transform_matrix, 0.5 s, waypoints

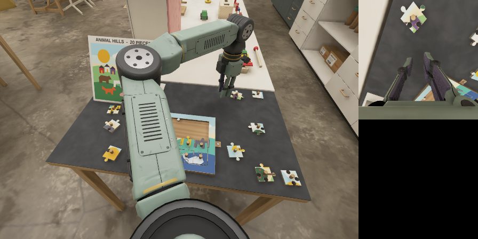R 813 -90 74, -2 0 -100, -86 -51 1, 26. Base. Camera 233 12 529, 65 10 -75, 15 -99 0
matrix: 0.513 -0.858 -0.016 0.813 -0.859 -0.513 -0.002 -0.090 -0.006 0.014 -1.000 0.074; gripper: 0.026
base: 0.000 0.000 0.000

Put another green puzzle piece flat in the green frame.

matrix: 0.487 -0.873 0.001 0.871 -0.873 -0.487 -0.001 -0.165 0.001 -0.001 -1.000 0.062
